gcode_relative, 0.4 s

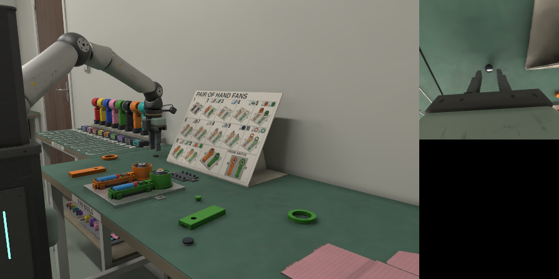R 298 -600 42, 0 0 -100, -100 0 0, 34. Base. Camera -834 82 304, 75 -64 -18, -65 -76 -1

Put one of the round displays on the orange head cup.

G91 G1 X0.2 Y-1.5 Z-9.5
